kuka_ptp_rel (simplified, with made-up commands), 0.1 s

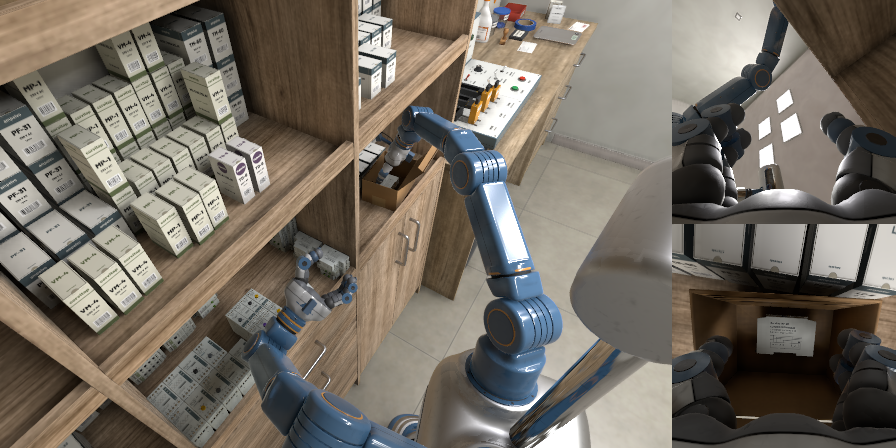R joints 50 38 -5 51 8 61 42, 437 -683 101, 35 -4 -94, -18 -98 -2, 98, tips 0 -61 116, 15 60 118, -15 60 118. L joints -7 54 9 90 79 94 92, 433 -133 258, -40 -84 37, 76 -7 65, 70, tips 0 47 116, 15 -46 118, -15 -46 118. Torso joints 154. Camera 231 316 948, 25 -62 -74, -94 -33 -5

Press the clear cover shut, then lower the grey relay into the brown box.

R: PTP_REL {A1 0.26, A2 -3.42, A3 0.86, A4 4.23, A5 1.18, A6 -2.18, A7 -1.08}
R: GRIP(98.0)
L: GRIP(69.9)
